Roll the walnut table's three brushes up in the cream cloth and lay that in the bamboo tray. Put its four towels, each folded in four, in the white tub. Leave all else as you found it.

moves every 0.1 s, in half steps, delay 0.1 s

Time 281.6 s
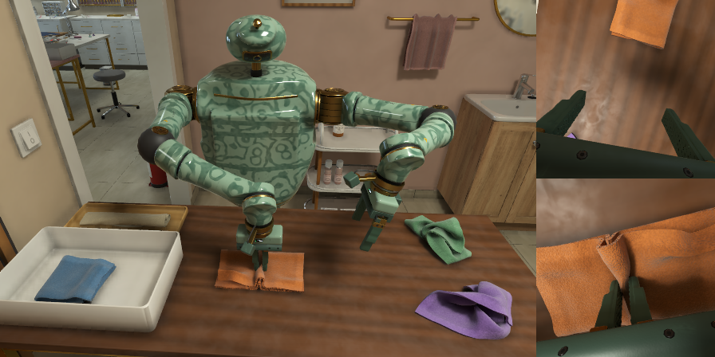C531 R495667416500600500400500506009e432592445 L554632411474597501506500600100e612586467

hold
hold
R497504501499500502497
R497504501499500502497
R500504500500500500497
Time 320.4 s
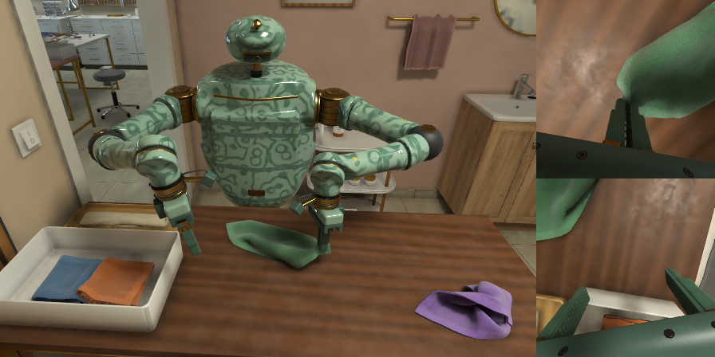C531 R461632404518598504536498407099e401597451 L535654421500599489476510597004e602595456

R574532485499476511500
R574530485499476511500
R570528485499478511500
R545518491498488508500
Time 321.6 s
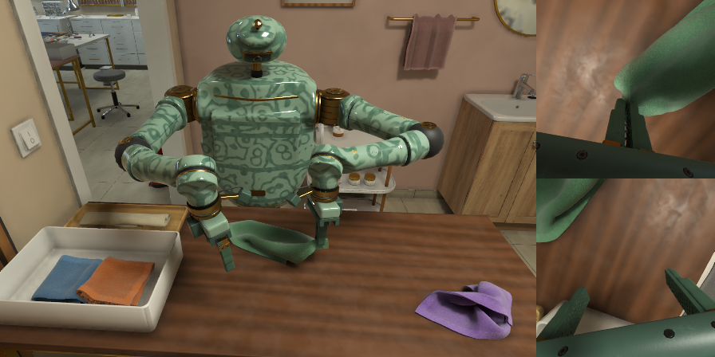C531 R468638400516598507548498412099e411600448 L531646422499599488488512599004e600591455

R426482501502514483500 L476440504496526498500
R426482501504512484500 L474442503496526498500
R424482500504512482500 L472450502497528496500
R424482500503512481500 L471458499496530494500
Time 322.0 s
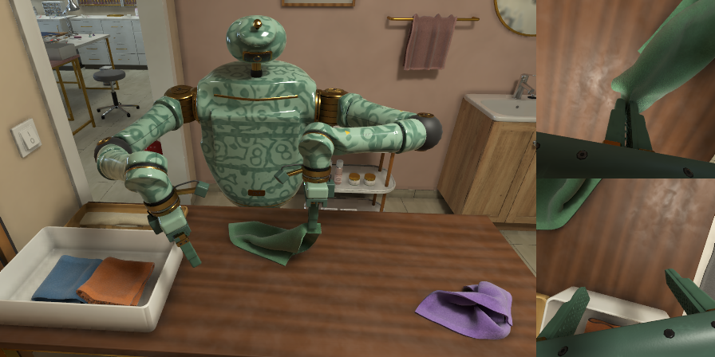C531 R452634400530595507539495408099e397602454 L526634422499599486508514599004e595584452

R426482501503514481500 L471464499496530494500
R426482501504514484500 L473466500497530496500
R424482500504512484500 L473466500497530496500
R431484499502510483500 L473464500496530496500
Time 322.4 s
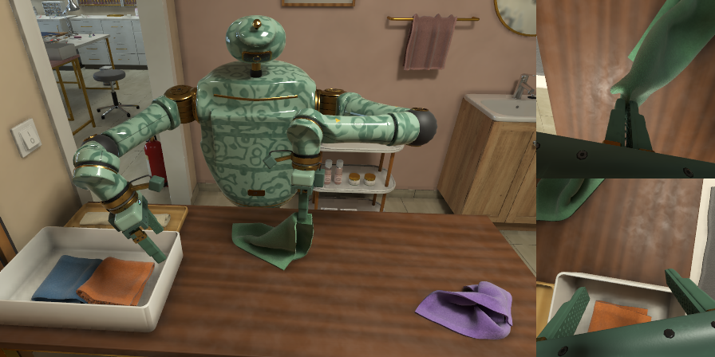C531 R436630399543590506529492404099e386602460 L520627422499599484530516594004e590580449

R457490501501508489500 L471464499496530494500
R484496501 L471464499498530495500
R500498500 L474464498497530496500
L474466498496532496500
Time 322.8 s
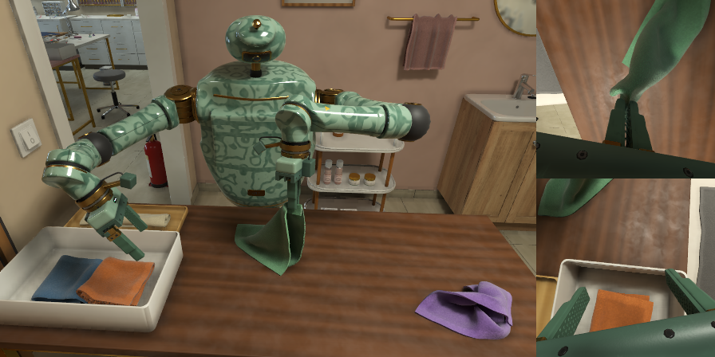C531 R430629399548588505525492403099e383602463 L514619421499598482551516585004e584576447

L468472497496532494500
L462476495496534494500
L463480493496536494500
L463482493496536494500e458504486
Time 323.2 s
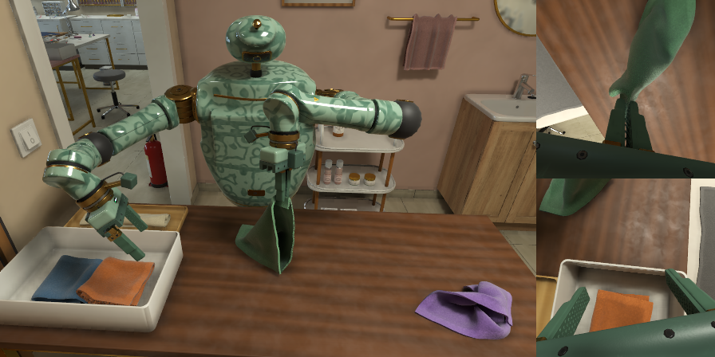C531 R430629399547588505525492403099e383602463 L506614420499598480571515569004e577574444

L463480493496534494500e460506487
L463480493495534493500
L462480492495534493500
L462480492496536494500
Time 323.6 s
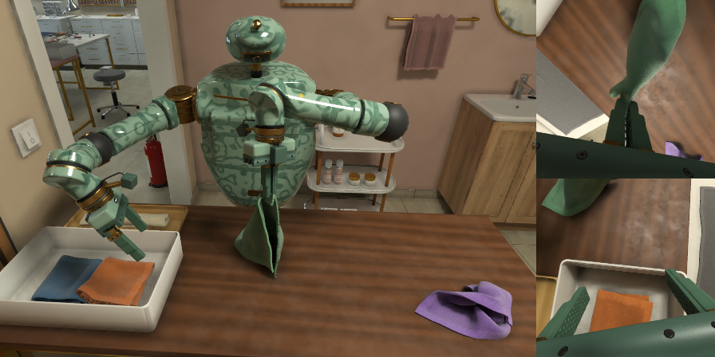C531 R430629399547588505525492403099e383602463 L498610418499597478587512549004e568575442

L462480495496536494500
L467482495496532494500
L479488497496520496500
L491496500498508499500
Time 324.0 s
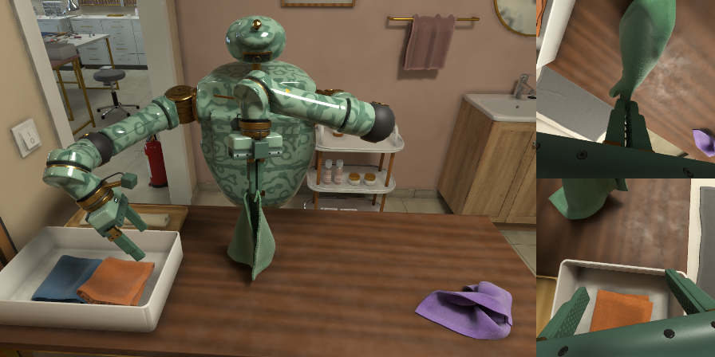C531 R430629399547588505525492403099e383602463 L491606416498597476595509529004e561574441

hold
hold
hold
hold
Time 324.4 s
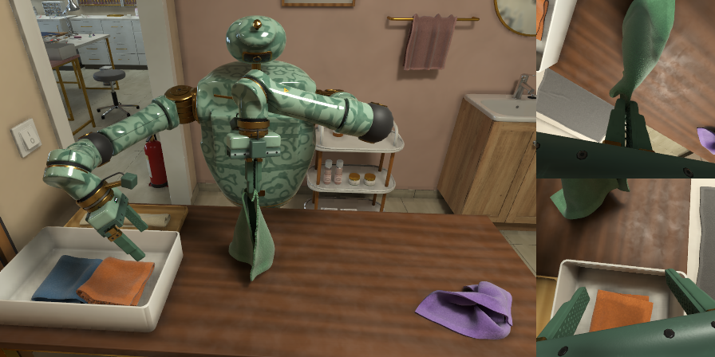C531 R430629399547588505525492403099e383602463 L491606416498597476596509528004e561575441

hold
L502498501
hold
hold
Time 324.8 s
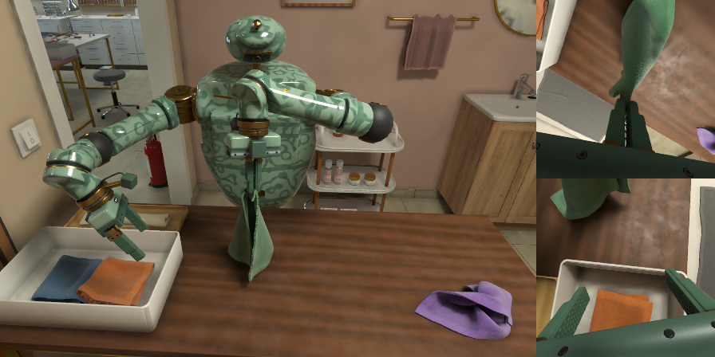C531 R430629399547588505525492403099e383602463 L491606416498597476596509528004e561575441

hold
hold
hold
hold
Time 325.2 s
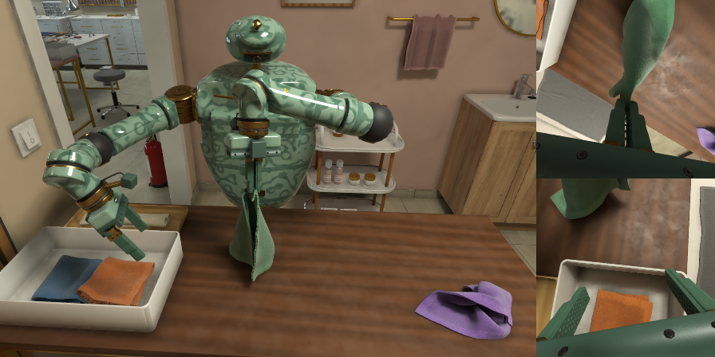C531 R430629399547588505525492403099e383602463 L491606416498597476596509528004e561575441

hold
hold
hold
hold
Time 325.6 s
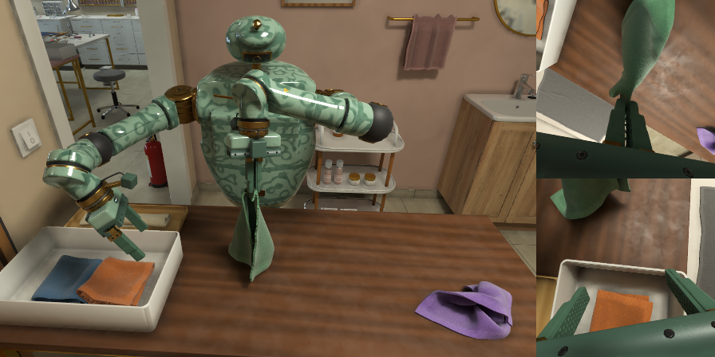C531 R430629399547588505525492403099e383602463 L491606416498597476596509528004e561575441

hold
hold
hold
hold
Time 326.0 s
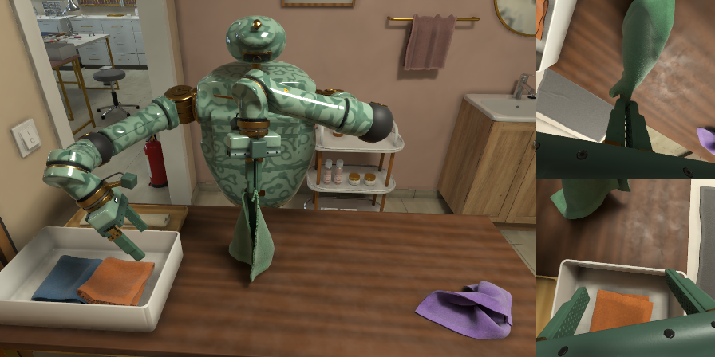C531 R430629399547588505525492403099e383602463 L491606416498597476596509528004e561575441

hold
L524498501
L549496500
L561494499
L561496499
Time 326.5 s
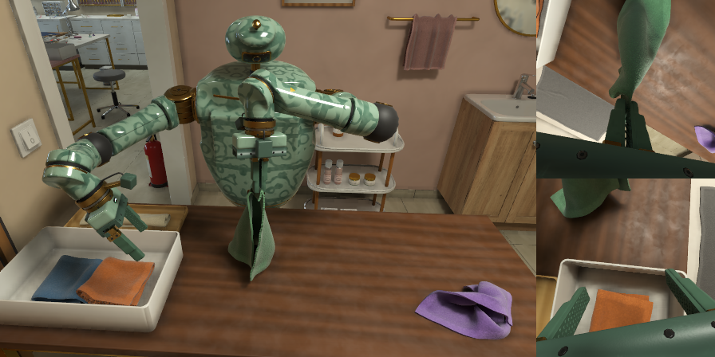C531 R430629399547588505525492403099e383602463 L498606416498597476596509528004e569575442

L569502496
L573512496502502496500e560522514
L547530499502506492500
L505546503504510488500
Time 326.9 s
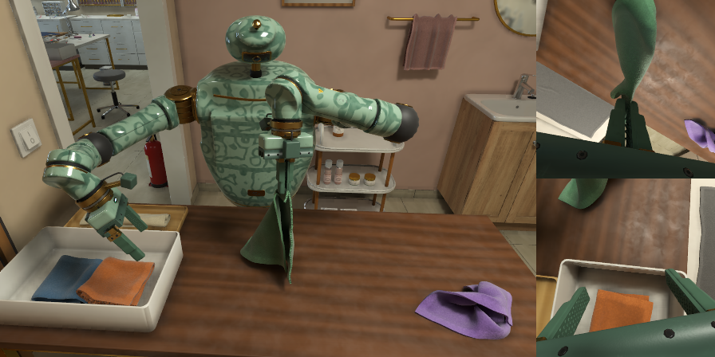C531 R430629399547588505525492403099e383602463 L511607415498597476596509528004e579577444

L462552504507516486500
L440548504509520487500
L442538505508518488500
L453530506506514492500
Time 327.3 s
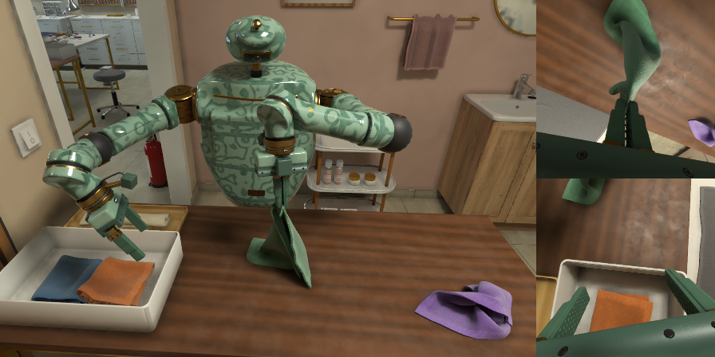C531 R430629399547588505525492403099e383602463 L504618416506598481599497516004e569583440

L459528506505510494500
L460530505505510494500
L460532505507512495500
L460534505508512493500
